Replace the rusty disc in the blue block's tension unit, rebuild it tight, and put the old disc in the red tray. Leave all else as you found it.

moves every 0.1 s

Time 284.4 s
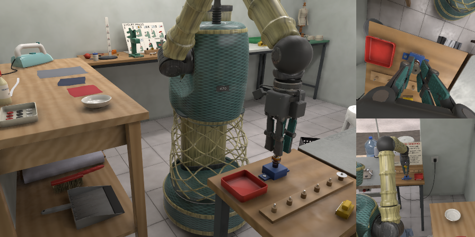C522 R565583406500600500587500550018e535460503

hold
hold
R500500500500480500500
R500500500500458500500e468498486
R500500500500447500500
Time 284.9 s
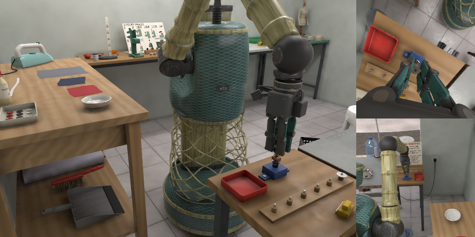C522 R565583406499600500568500573018e529459500

R500501500501443500500e456501480
R500501500501441499500
R500501500501441499500
R500501500501441499500e456510478
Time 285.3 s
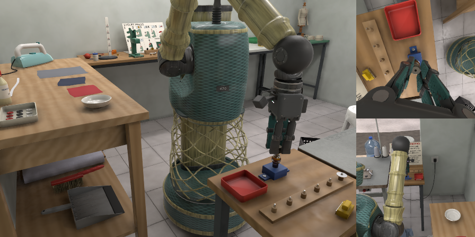C522 R565583406499600499488500599018e512460492

R500501500501441499500
R500502501501441499500e458516478
R500502501501441500500
R500502501501441500500e462521478
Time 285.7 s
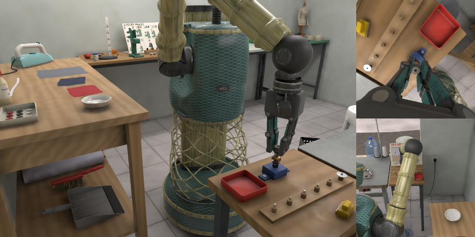C522 R565583406500600499415500553018e495466484

R500502501501440500500
R500502501502440500500e467524480
R500502501502441500500
R500502501501442500500e473525482
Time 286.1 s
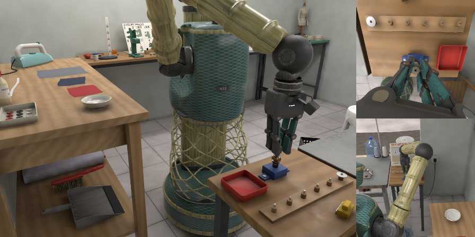C522 R565582406500600499406500466018e481475476

R500503501501444500500
R500503501501444500500e477525485
R500503501501444500500
R500503501501444500500e482525487
